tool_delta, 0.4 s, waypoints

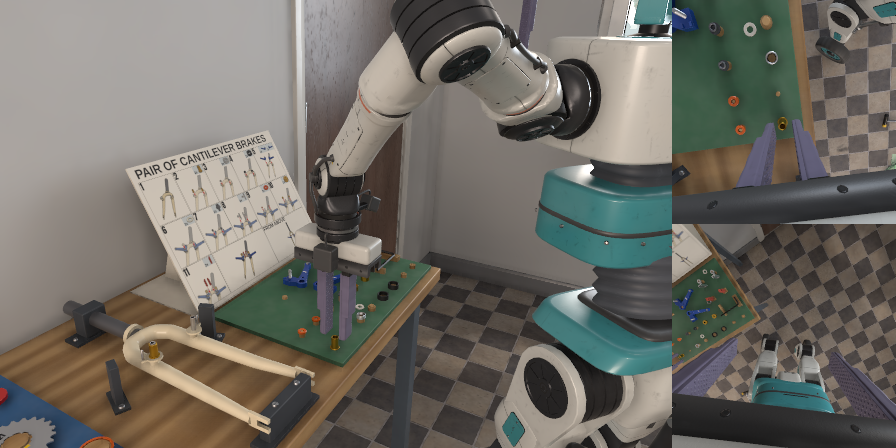R 325 43 1093, 0 100 0, 94 0 34, 128. L 5 462 703, 0 100 0, 87 0 -50, 24. Base. Camera 513, 0 37 93, 100 -1 0

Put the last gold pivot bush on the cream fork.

R500500500 L501498519500500499500
